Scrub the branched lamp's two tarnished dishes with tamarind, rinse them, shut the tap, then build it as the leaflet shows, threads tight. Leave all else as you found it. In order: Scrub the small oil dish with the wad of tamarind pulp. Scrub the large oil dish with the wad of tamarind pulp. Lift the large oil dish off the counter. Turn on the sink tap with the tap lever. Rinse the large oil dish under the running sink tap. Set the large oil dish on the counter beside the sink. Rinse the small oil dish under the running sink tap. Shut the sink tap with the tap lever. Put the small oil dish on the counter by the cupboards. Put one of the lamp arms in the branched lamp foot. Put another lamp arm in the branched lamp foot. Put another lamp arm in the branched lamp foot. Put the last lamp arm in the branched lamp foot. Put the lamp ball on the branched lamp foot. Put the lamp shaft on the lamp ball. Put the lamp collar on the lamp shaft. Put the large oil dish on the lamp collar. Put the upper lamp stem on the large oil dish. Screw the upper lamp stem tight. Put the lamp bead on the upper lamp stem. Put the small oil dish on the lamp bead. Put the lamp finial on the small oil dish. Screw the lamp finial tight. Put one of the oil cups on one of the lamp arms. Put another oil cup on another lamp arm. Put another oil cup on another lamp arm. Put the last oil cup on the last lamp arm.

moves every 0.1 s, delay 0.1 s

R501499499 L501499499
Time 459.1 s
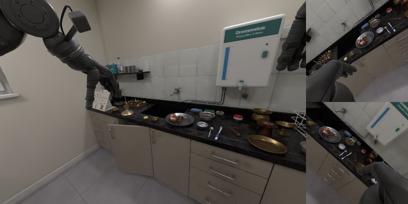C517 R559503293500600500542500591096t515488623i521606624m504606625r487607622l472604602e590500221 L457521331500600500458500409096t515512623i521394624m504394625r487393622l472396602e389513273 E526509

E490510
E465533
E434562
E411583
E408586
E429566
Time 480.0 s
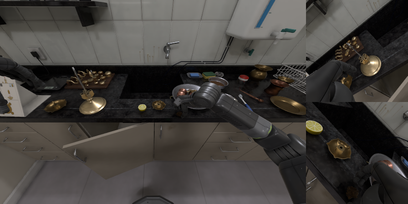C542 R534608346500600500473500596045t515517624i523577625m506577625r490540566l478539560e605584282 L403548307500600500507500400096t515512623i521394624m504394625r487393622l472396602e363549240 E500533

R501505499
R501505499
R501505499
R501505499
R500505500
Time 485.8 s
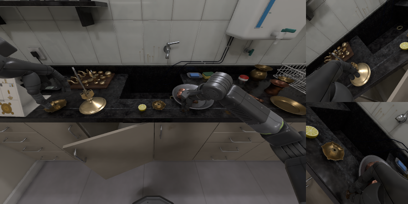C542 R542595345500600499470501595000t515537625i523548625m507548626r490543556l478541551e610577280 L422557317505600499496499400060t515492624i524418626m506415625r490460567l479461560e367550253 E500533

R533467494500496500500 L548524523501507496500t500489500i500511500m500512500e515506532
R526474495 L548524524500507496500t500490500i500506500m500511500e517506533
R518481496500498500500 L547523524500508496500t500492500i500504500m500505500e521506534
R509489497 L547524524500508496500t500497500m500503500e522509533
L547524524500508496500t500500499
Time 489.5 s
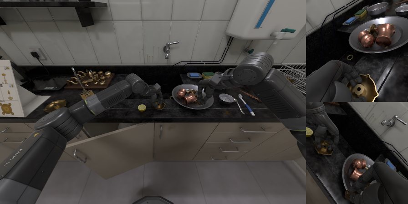C542 R554582342500600500466500594000t515537625i523548625m507548626r490543556l478541551e615572276 L504609363524596487451500413028t515475624i524431625m506432625r490460566l479461560e419574299 E500533

Lt500495500i500505500m500503501
Li500505500m500504501
Lt500496500i500505500m500505500
R499498499 Lt500501500i500505500m500506500
Li500501500m500505500
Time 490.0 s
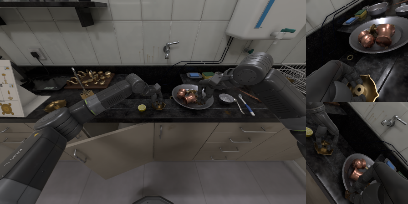C542 R554582342500600499466501594000t515537625i523548625m507548626r490543556l478541551e615572275 L504609363524596487451501413019t515471625i524437626m506437626r490460566l479461560e419574299 E500533

Lt500494499i499503499m500502499l500500499
L499500498t501483495i499507497m500505497r500500497l500500498
Lt502475491i498512496m499509495l500500497
Lt503474491i498513496m499511495r500500497
Lm499512495r500500497l501500497
Lt503476491r500500497
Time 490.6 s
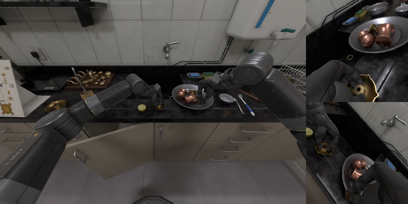C542 R554582342500600500466501594000t515537625i523548625m507548626r490543556l478541551e615572276 L504609363524596487451500413016t515469624i524438625m506437625r490460563l479461557e419574299 E500533

Lr500500497l501499498
Lr500500497l500500498
hold
Lt504476491m500513494r500499497l500500498
R493501501501500502500
R481506504502502506500 L499501499
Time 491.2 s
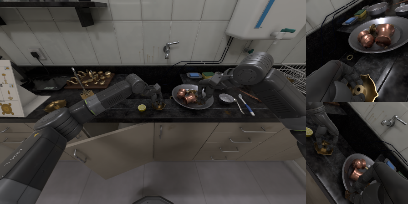C542 R554582343500600500466500594000t515537625i523548625m507548626r490543556l478541551e615572276 L504609363524596487451500413016t515468624i524439625m506437625r491459558l479460553e419574299 E500533

R467512507504503510500 Lr499499499l500499499
R455516509506505512500 L499502499
R449518511508505514500 L499503499
R446520512508505515500 Lr500499499l500499499
R447521512508505515500e478528509 L499504499
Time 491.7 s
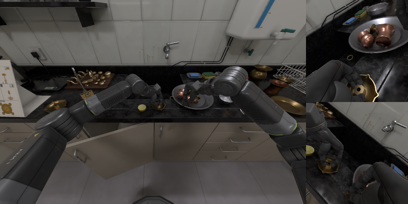C542 R532590348479597510474485595000t515537625i523548625m507548626r490543556l478541551e607582280 L504609363525596487451501413016t515469624i524439625m506437625r490458557l478459552e419575299 E500533

R447520512509506514500 Le500498501
R453519511508505513500
R462518510507504510500
R475518509504502507500
R484518508503501503500
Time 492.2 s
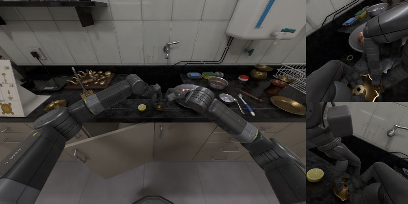C542 R511599354463590522485471594000t515537625i523548625m507548626r490543556l478541551e596595282 L504609363525596487451501413016t515469624i524439625m506437625r490458556l478458551e419574299 E500533

R491518508
R494518507
R497513505
R498507502
hold
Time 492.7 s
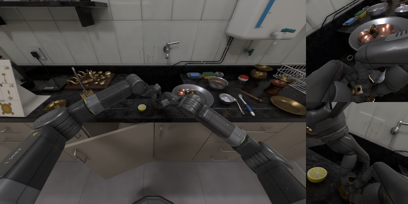C542 R508606357462589523485469594000t515537625i523548625m507548626r490543556l478541551e593598282 L504609363525596487451501413016t515469624i524439625m506437625r490458556l478458551e419574299 E500533

Lt503475491i497513496m500513495r500499500
hold
R501500500
R505500504500501500500
R510500508
